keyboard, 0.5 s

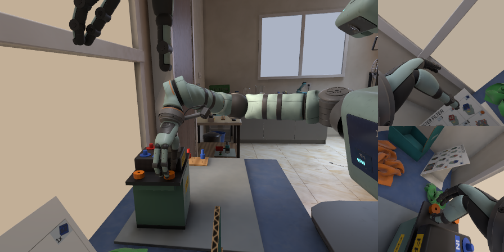R -57 221 517, 1 100 -1, -41 -1 -91, 31, tips 13 17 105, 20 61 105, 5 61 106. L -72 -31 275, -34 94 5, 93 34 -14, 81, tips 13 10 103, 18 -89 104, 3 -90 105. Base. Camera 413, -1 22 98, 100 4 0

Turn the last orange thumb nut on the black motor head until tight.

R> d1 f6 s1 x1
